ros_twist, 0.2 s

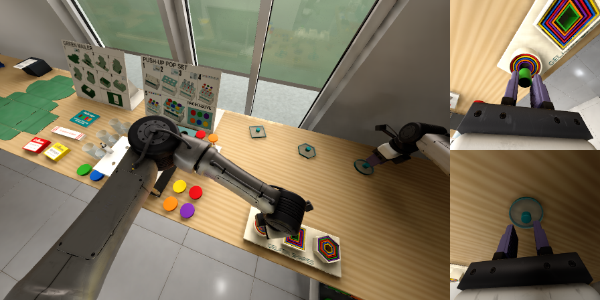R 594 -597 71, 0 0 -100, 34 -94 0, 31. L 308 -122 97, 0 0 -100, -98 -21 0, 24. Base. Camera 229 7 627, 54 5 -84, 10 -100 0

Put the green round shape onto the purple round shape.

right_twist: {linear: {x: 0.008, y: -0.007, z: -0.030}, angular: {x: 0.00, y: 0.00, z: 0.00}}
right_gripper: {position: 0.031}
left_twist: {linear: {x: 0.000, y: -0.002, z: -0.003}, angular: {x: 0.00, y: 0.00, z: 0.00}}
left_gripper: {position: 0.023}
cmd_vel: {linear: {x: 0.000, y: 0.000}, angular: {z: 0.00}}
